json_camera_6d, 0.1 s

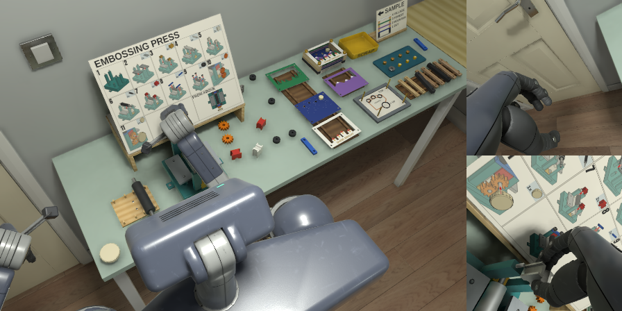R -162 -76 1261, 25 34 91, -54 -73 42, 15, tips 15 30 124, 23 61 125, 7 60 125, -10 43 56, -22 42 51. L -495 227 976, 0 59 81, 78 51 -37, 37, tips 15 -20 124, 24 -72 125, 6 -73 125, -10 -40 66, -21 -39 59. Base. Camera 1124, 0 -59 -81
{"right": {"position": [-0.162, -0.076, 1.261], "rotation": [-0.802, 0.598, -0.005, -0.545, -0.727, 0.419], "gripper": 0.015, "thumb": [0.015, 0.030, 0.124], "index": [0.023, 0.061, 0.125], "middle": [0.007, 0.060, 0.125], "ring": [-0.010, 0.043, 0.056], "little": [-0.022, 0.042, 0.051]}, "left": {"position": [-0.495, 0.227, 0.976], "rotation": [0.629, -0.630, 0.455, 0.777, 0.506, -0.373], "gripper": 0.037, "thumb": [0.015, -0.020, 0.124], "index": [0.024, -0.072, 0.125], "middle": [0.006, -0.073, 0.125], "ring": [-0.010, -0.040, 0.066], "little": [-0.021, -0.039, 0.059]}, "base": [0.000, 0.000, 0.000]}

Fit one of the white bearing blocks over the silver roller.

{"right": {"position": [-0.163, -0.073, 1.265], "rotation": [-0.800, 0.601, -0.006, -0.550, -0.728, 0.410], "gripper": 0.001, "thumb": [0.016, 0.052, 0.117], "index": [0.022, 0.052, 0.122], "middle": [0.006, 0.048, 0.119], "ring": [-0.010, 0.043, 0.056], "little": [-0.022, 0.042, 0.051]}, "left": {"position": [-0.495, 0.227, 0.976], "rotation": [0.629, -0.630, 0.456, 0.777, 0.506, -0.373], "gripper": 0.037, "thumb": [0.015, -0.020, 0.125], "index": [0.024, -0.072, 0.125], "middle": [0.006, -0.073, 0.125], "ring": [-0.010, -0.040, 0.065], "little": [-0.021, -0.039, 0.059]}, "base": [0.000, 0.000, 0.000]}
